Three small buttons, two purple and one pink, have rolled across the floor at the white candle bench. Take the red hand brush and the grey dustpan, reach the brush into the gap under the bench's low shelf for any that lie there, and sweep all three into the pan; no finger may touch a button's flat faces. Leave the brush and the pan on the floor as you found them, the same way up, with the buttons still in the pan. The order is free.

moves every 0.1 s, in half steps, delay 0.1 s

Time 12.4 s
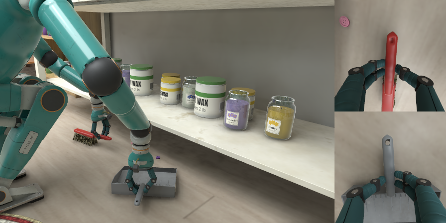C518 R478637447500600493400500505017t500482645i512516646m488516647e461526400 L414634555503600502443503418017t500517645i512483646m488483647e347540573

L519498496510564511500
L520498495510562509500
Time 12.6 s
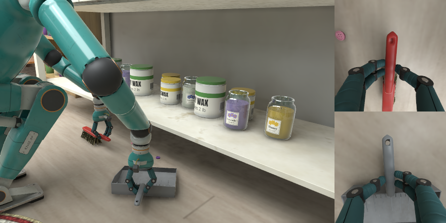C518 R478637447499600493400500505017t500482645i512516646m488516647e461526400 L416634554500600505425503434017t500517645i512483646m488483647e353538573

L520498495513562507500
L520498493513564505500
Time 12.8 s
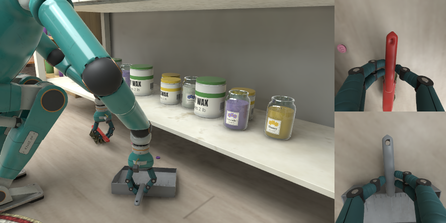C518 R478637447499600493400500505017t500482645i512516646m488516647e461526400 L418634554499600509412503453017t500517645i512483646m488483647e357537572

L518498494515564506500e535486492
L518500492516564504500e531486493
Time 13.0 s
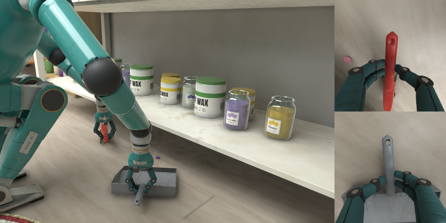C518 R478637447499600493400500505017t500482645i512516646m488516647e461526400 L420634553500599514403503476017t500517645i512483646m488483647e361536570

L518500494514562501500e524488495
L516500494515562499500e517490498
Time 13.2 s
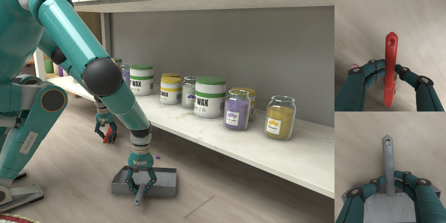C518 R478637447499600493400500505017t500482645i512516646m488516647e461526400 L422634553503598519400503500017t500517645i512484646m488483647e364535569

L516500494515562497500e512490501
L516500494513558497500e509490504
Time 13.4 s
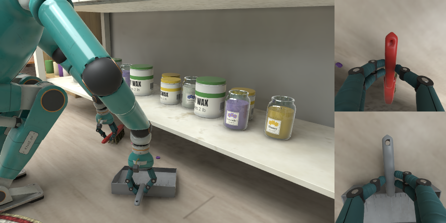C518 R478637447499600493400500505017t500482645i512516646m488516647e461526400 L424634552508597523403502523017t500517645i512483646m488483647e366534569

L509498496507536498500
hold
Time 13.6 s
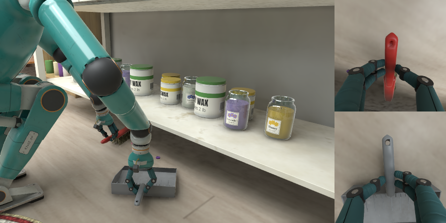C518 R478637447499600493400500505017t500482645i512516646m488516647e461526400 L425634551514596525409502542017t500517645i512484646m488483647e367533569

hold
L500500500502500499500
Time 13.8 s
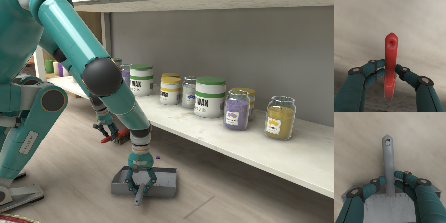C518 R478637447499600493400500505017t500482645i512516646m488516647e461526400 L425634551514596525410502544017t500517645i512484646m488483647e367532570

hold
hold
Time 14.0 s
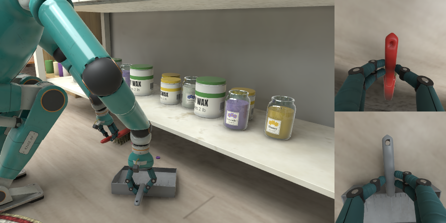C518 R478637447499600493400500505017t500482645i512516646m488516647e461526400 L425634551515596525410502544017t500517645i512484646m488483647e367532570

R500500500t500513495i500489496m500489496 Lt500481491i500515495m500517493
Rt500505499i500496499m500496499 Lt500479490i500516494m500518492
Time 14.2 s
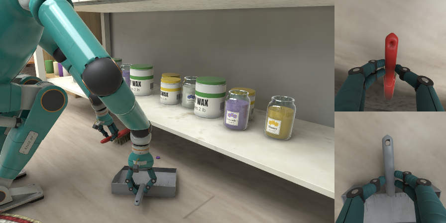C518 R478637447499600493400500505017t500482645i512516646m488516647e461526400 L425634551515596526410502544017t500517645i512484646m488483647e367532570

Rt500499500i500501500m500501500 Lt500478490i500517494m500519492
Rt500498500i500502500m500502500
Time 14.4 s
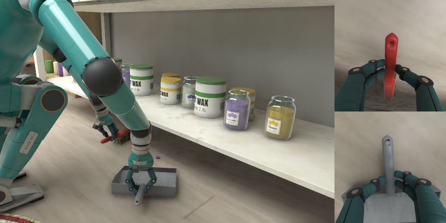C518 R478637447499600493400500505019t500481646i512516647m488517647e461526400 L425634551515596525410502544016t500517645i512484646m488483647e367532570

Rt500497500i500503500m500503500
hold
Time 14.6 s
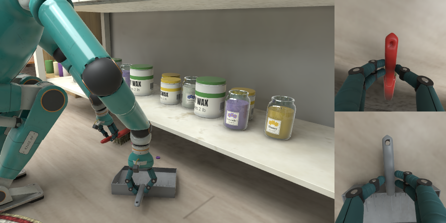C518 R478637447500600493400500505022t500479646i512518647m488518647e461526400 L425634551515596525410502544016t500517645i512484646m488483647e367532570

hold
Ri500502500m500502500
L504498499500504500500
L524498487500522500500
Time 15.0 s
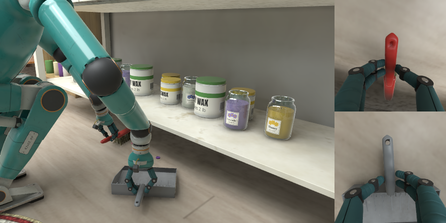C518 R478637447500600493400500505025t500478646i512520647m488520647e461526400 L425634551515596525410502544016t500517645i512484646m488483647e368532570

R500500502 L545498476502542500500
R499500512 L553498470503552503500
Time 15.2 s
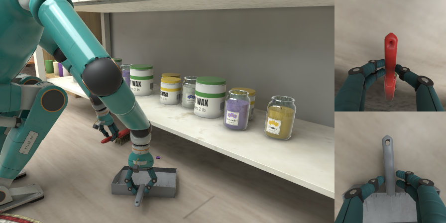C518 R478637447500600493400500505026t500478646i512520647m488520647e461526400 L427634551516596524413502549016t500517645i512483646m488484647e369532569

R501500523 L548498471507552506500
R501500523 L540500471507552506500
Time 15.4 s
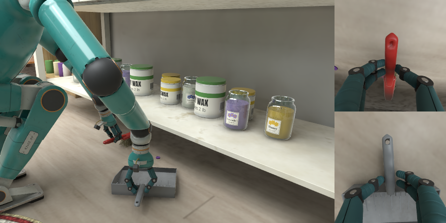C518 R478637448500600493400500505026t500478646i512521647m488521647e461527401 L433634547519596522424501565016t500517645i512484646m488483647e373531566

R502500519 L534498471507552504500e533486475
L525498475507552504500
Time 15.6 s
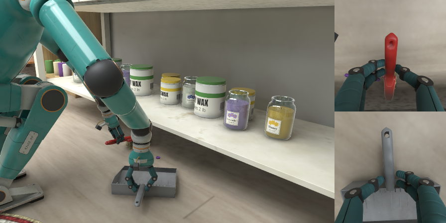C518 R478637451499600493400500505026t500478646i512521647m488521647e462528402 L438634544521596520438497578016t500517645i512484646m488483647e376530563

L523498473507554504500
L521500464504564507500
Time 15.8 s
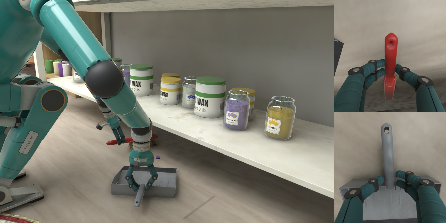C518 R478637452499600493400500505026t500478646i512521647m488521647e462528403 L441634541523595518454494589016t500517645i512484646m488483647e380528561

L523498440499572512500
L514498366498560516500
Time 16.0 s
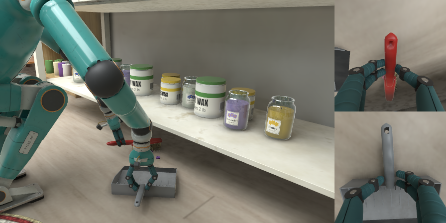C518 R478637452499600493400500505026t500478646i512521647m488521647e462528403 L443634537524596515476491597016t500517645i512484646m488483647e382528559

L504500287500542518500
L495496291496522516500
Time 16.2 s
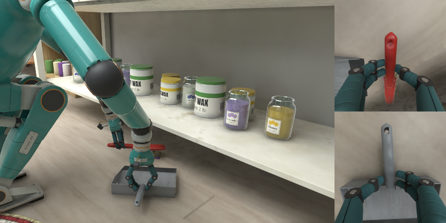C518 R478637452499600493400500505026t500478646i512521647m488521647e462528403 L445634525521597509499491600016t500517645i512483646m488484647e386527551

L493490352490506508500
L493494426487496503500
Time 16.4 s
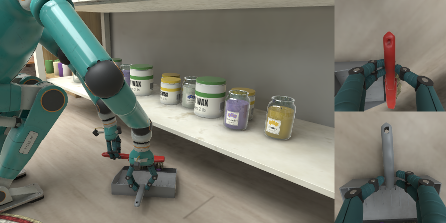C518 R478637452499600493400500505026t500478646i512521647m488521647e462528403 L444633501516599506509492599016t500516645i512483647m488483647e388530534

L498498473485492501500
L501484506489494493500
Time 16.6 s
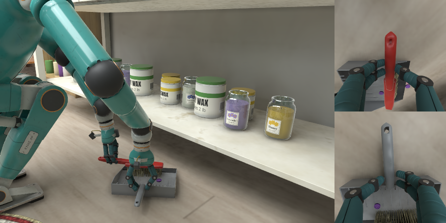C518 R478637452499600493400500505026t500478646i512521647m488521647e462528403 L443633492515599502509497600016t500516645i512483647m488483646e388530529

L499462522494498482500
Rm500501499 L498452533497500477500
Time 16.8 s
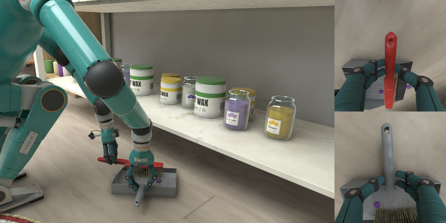C518 R478637452499600493400500505026t500478646i512521647m488521647e462528403 L444631492517599498506501600016t500516645i512483647m488483646e388530533

L498460551498500483500
L501474572498500489500
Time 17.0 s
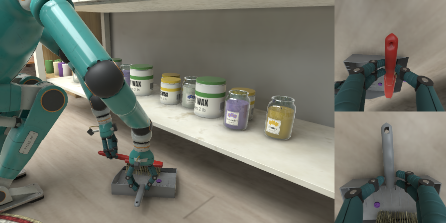C518 R478637452499600493400500505026t500478646i512521647m488521647e462528403 L443626495525597497506501600016t500517645i512484646m488483647e388528544

L505488590
L505498596
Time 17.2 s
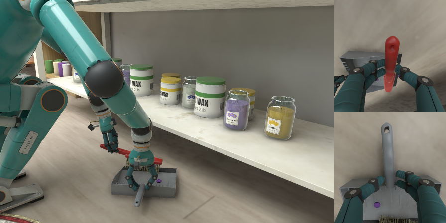C518 R478637452499600493400500505026t500478646i512521647m488521646e462528403 L443623503529596496506502600016t500517645i512484646m488483647e386526552

L505502598500500498500
Rm500501501 L505502598
